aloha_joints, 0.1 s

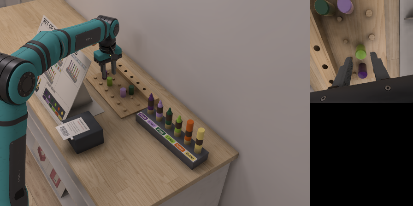R joints -31 13 93 0 74 -60, 678 373 73, 0 0 -100, -100 -2 0, 38. Base. Camera 61 -710 971, 48 59 -65, 80 -60 5
[-0.544, 0.228, 1.624, -0.005, 1.285, -1.042, 0.34, 0.000, 0.000, 0.000]

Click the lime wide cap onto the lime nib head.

[-0.542, 0.232, 1.636, -0.005, 1.270, -1.045, 0.34, 0.000, 0.000, 0.000]
